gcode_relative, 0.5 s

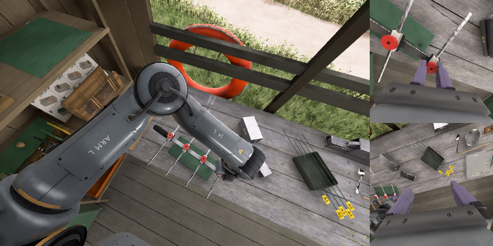R 538 -525 488, 1 1 -100, -10 -100 -1, 94. L 362 -96 124, 0 0 -100, 21 -98 0, 27. Base. Camera 216 25 796, 40 18 -90, 40 -91 0

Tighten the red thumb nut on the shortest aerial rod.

T2 G91 G1 X-1.1 Y0.1 Z-0.3 A0.3 B0.3 C-59.6 S16.3
